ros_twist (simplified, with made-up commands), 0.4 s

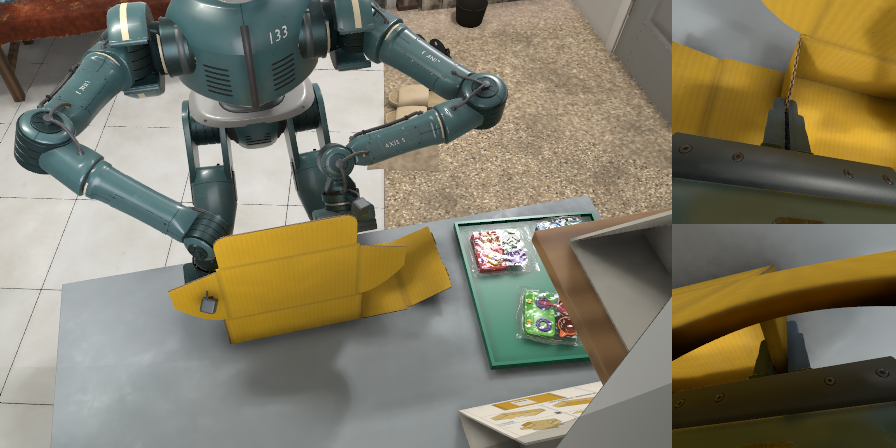R 494 -115 790, 1 0 -100, 4 -100 0, 9. L 481 129 818, 63 2 -78, 3 -100 0, 2. Base. Camera 1147 -24 1824, -61 11 -79, 19 98 -1

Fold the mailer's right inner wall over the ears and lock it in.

right_twist: {linear: {x: 0.006, y: 0.005, z: -0.047}, angular: {x: 0.00, y: -0.01, z: 0.01}}
right_gripper: {position: 0.008}
left_twist: {linear: {x: 0.000, y: 0.000, z: 0.000}, angular: {x: 0.00, y: 0.00, z: 0.00}}
left_gripper: {position: 0.000}
cmd_vel: {linear: {x: 0.000, y: 0.000}, angular: {z: 0.000}}
